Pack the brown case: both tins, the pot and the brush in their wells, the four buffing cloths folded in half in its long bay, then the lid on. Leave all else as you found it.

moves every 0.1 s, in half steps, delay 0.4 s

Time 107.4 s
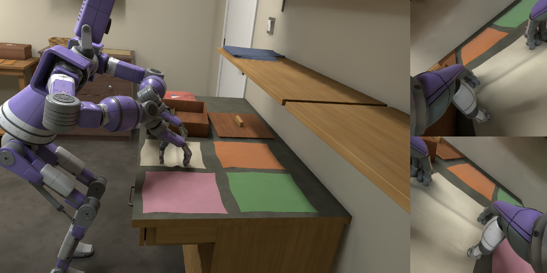C522 R486638535501600500599499513071t514504625i521589626m504589625r488590622e408579478 L480638581501600500401501486070t515496624i521411626m504411625r488410622e448590654

Rt501515500i500493500r500496500
Rt501511500i500497500r500496500
Ri500498500m500496500r500494500 L500510500
Rr500494500 Li500501500m500501500r500501500
R500508498t501504500i500500499m500498500r500498500 L498510500t501497500i500502500r500505500
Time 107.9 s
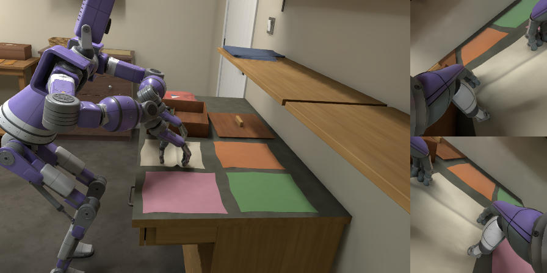C522 R486638534501600500599499513061t514508625i521583626m504586625r488585622e408579478 L480638581501600500401501486070t515496625i521411626m504411626r488410622e448590654

Rt501502500i500502500m500501500r500502500 L496510501t501482499i500510500m500506499r500506500
R498508499t501497500i500505500m500504500r500507500 L496510499t502465495i499519498m500511498
R498508499t501499500i500502500m500502500r500505500 L496508499t504453488i499526496m500516497r500504500
R496508499t501497500i500501500 L498510500501500498500t500504500i500496500m500500501r500501500
